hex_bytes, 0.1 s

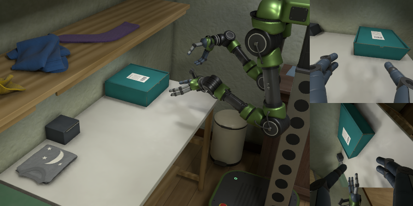R 247 834 2005, -71 64 -30, 59 77 25, 69, tips 0 -44 146, 12 43 147, -12 43 147. L 144 899 1752, -83 42 37, 41 0 91, 110, tips 0 64 145, 12 -63 147, -12 -63 147. Base. Camera 1040, 1 49 87, 100 -3 0

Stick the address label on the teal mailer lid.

done
